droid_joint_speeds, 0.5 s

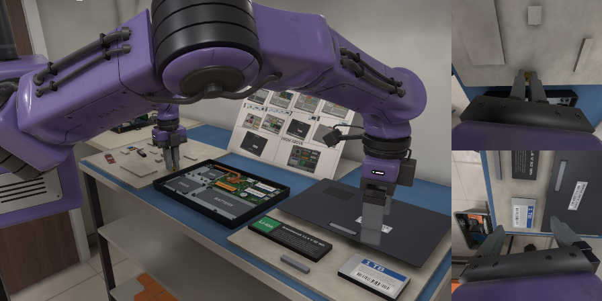R joints 130 50 29 80 98 82 -132, 555 -407 116, 0 0 -100, 87 50 0, 94. L joints 92 62 74 120 -69 -93 0, 423 238 25, 0 0 -100, 100 6 0, 13. Torso joints 703. Base. Camera 94 -742 445, 44 83 -35, 87 -48 -4

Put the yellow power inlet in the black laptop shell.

[0.01, 0.00, 0.00, 0.00, 0.00, 0.02, -0.01, 0.00, 0.13, 0.00, 0.08, 0.00, 0.22, -0.17, -0.18, 0.91, -0.007, 0.000, 0.000, 0.000]
